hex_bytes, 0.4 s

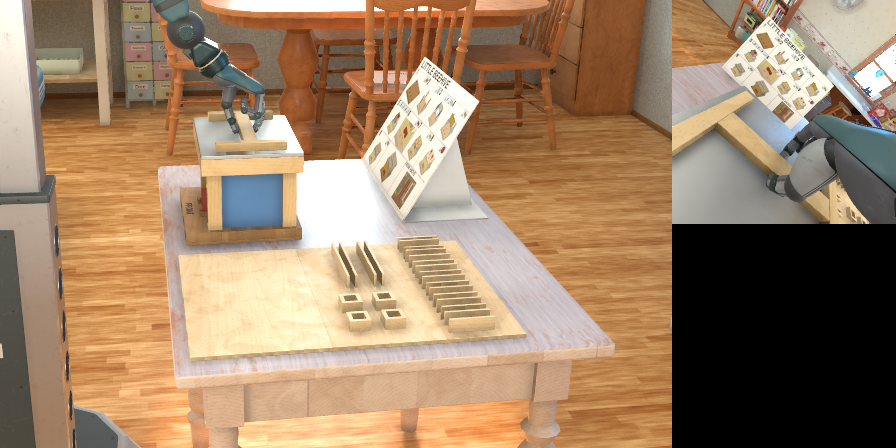R -174 600 2049, 2 100 -1, 98 -2 18, 13, tips 15 28 124, 15 66 125, 6 45 63. Base. Camera 804, 1 37 93, 100 -2 0

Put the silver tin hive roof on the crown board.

8008008008008008009317F96CC8097FA9318098007EC84C800800800
